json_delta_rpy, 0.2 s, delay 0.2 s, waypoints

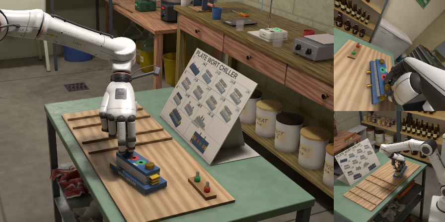R 536 -301 98, 0 0 -100, -70 -71 0, 18, tips 12 47 176, 34 83 177, 9 89 178, -14 61 79, -31 59 72. Base. Camera -363 -1322 806, 66 63 -40, 70 -72 3

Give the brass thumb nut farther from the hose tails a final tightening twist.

{"arm": {"position": {"x": -1.2, "y": 1.3, "z": -0.9}, "rotation": {"roll": 0.1, "pitch": 0.1, "yaw": -1.0}, "grip": 0.14, "thumb": {"thumb_x": 1.2, "thumb_y": -0.9, "thumb_z": 0.0}, "index": {"index_x": 0.0, "index_y": 2.0, "index_z": 0.0}, "middle": {"middle_x": -0.6, "middle_y": 0.9, "middle_z": 0.0}, "ring": {"ring_x": -0.4, "ring_y": -0.3, "ring_z": -0.2}, "little": {"little_x": 1.1, "little_y": -1.0, "little_z": 0.5}}, "base": {"forward": -0.2, "left": -0.5, "turn_left": 0.0}}
